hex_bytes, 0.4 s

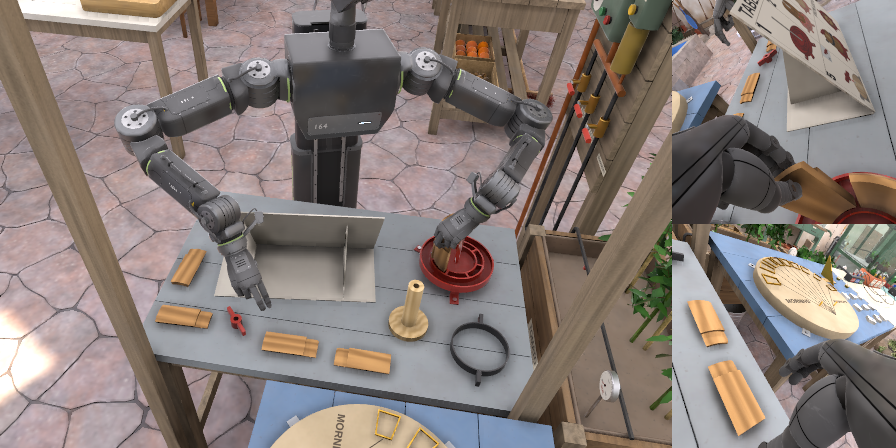R -142 922 735, 18 98 8, 39 0 -92, 70, tips 12 -2 105, 20 81 106, 6 81 106, -8 34 55, -18 33 50. L 303 913 900, 3 97 23, 90 -13 42, 3, tips 13 -33 105, 20 -49 105, 5 -48 105, -9 -36 47, -18 -35 43. Base. Camera 1837, 2 69 72, 100 -3 0

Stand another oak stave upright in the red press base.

8008008008008008001FB8008008008008008008008008008008008008008008007CB81A81A88C7FD77DFFF800800800800800800800800800800800800800800800800800800
